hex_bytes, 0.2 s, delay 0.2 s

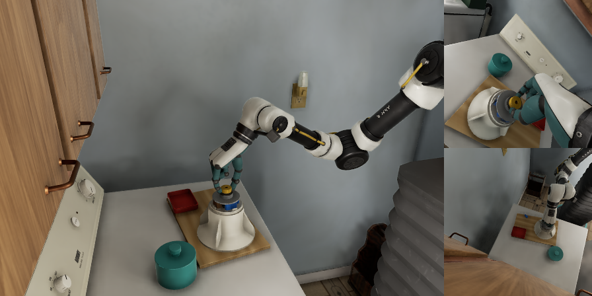R 10 470 796, 0 100 1, -90 0 -43, 13, tips 15 27 124, 15 66 125, 6 45 63, -10 42 57, -22 41 51. Base. Camera 634, 0 40 91, 100 0 0

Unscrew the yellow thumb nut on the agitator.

8048058007F27EF328FFF800800800800800800800800800800800800800800800800800800
